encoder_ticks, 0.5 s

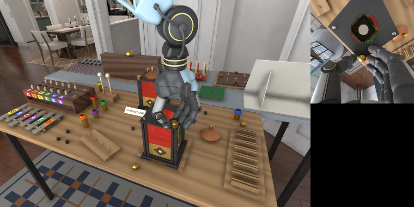R joints -17 31 -63 118 35 52 -15, 521 -296 213, 1 -1 -100, 64 -77 1, 29, tips 0 -27 176, 30 25 178, 0 25 178, -30 24 178. Torso joints 481. Base. Camera 99 -362 541, 81 25 -53, 27 -96 -4
1850,2397,1334,3392,2450,2636,1876,29,0,-27,176,30,25,178,0,25,178,-30,24,178,481,0,0,2048

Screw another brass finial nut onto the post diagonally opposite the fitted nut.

1966,2321,1497,3392,2335,2590,1331,29,0,-28,176,30,25,179,0,25,178,-30,24,178,481,0,0,2048
